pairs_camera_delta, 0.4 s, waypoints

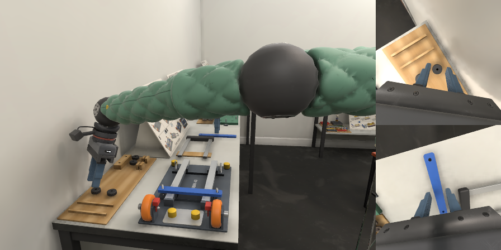R 140 20 1236, 3 96 29, -20 29 -94, 36. L -278 163 766, -25 96 9, -56 -22 80, 37. Base. Camera 1218, -3 -96 -29

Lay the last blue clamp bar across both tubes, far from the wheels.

R: position x=+1 y=+21 z=+6 rotation rx=+0.0 ry=+0.0 rz=+0.0 | L: position x=+0 y=+0 z=+1
